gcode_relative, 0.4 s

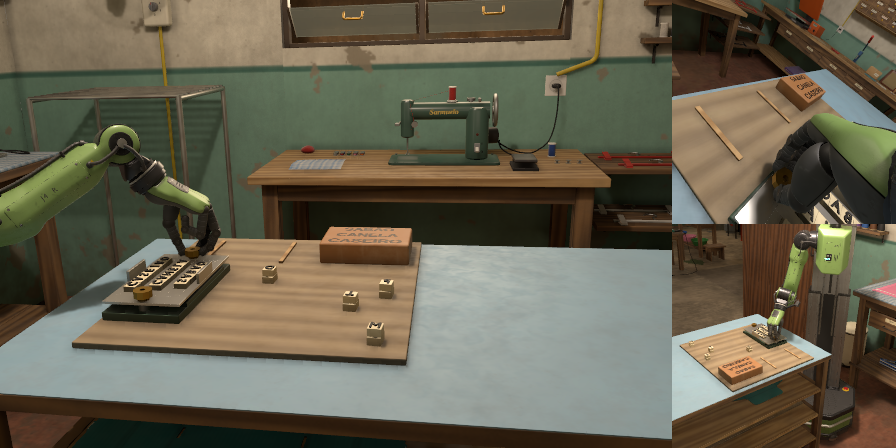R 472 -224 58, 2 6 -100, 94 -35 0, 17, tips 10 29 124, 24 57 125, 4 64 125, -10 42 57. Base. Camera 148 -1314 407, 48 84 -27, 86 -50 -3

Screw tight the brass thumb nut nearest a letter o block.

G91 G1 X0.1 Y-0.9 Z0.2 A6.6 B-2.5 C-9.4 S1.2
M100 (thumb) 1.2 -0.1 -0.2
M100 (middle) -0.1 -1.1 -1.0
M100 (ring) 0.0 1.0 -1.1
